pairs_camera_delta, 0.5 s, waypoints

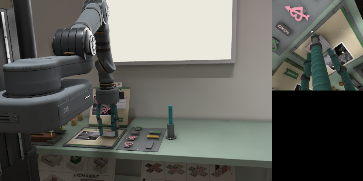R -116 184 1281, 5 97 22, -23 22 -95, 65. Base. Camera 463, -5 -98 -21

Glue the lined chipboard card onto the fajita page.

position x=+0 y=+6 z=+1 rotation rx=+0.1 ry=+0.0 rz=+0.0 grip=-6 | base forward=+0 left=+0 turn_left=+0.0
